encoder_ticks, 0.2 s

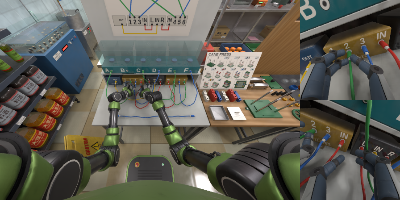R joints -25 12 100 21 -58 63, 682 42 878, 93 4 -36, 19 -90 39, 26, tips 0 -22 145, 12 21 146, -12 21 146. L joints 2 7 102 44 -61 34, 712 170 877, 97 0 -25, -10 -92 -38, 6, tips 0 9 145, 12 -20 146, -12 -9 145. Torso joints 508. Base. Head 0 55. Camera 104 1 1503, 57 0 -82, 0 -100 0
1763,2189,3185,2285,1393,2759,26,0,-22,145,12,21,146,-12,21,146,2069,2132,3207,2551,1351,2440,6,0,9,145,12,-20,146,-12,-9,145,508,0,0,2048,2047,2673

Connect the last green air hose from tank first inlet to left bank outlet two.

1764,2190,3181,2286,1393,2758,26,0,-23,145,12,21,147,-12,22,146,2070,2153,3182,2550,1350,2442,0,0,-2,141,12,-20,146,-12,11,134,508,0,0,2048,2047,2673
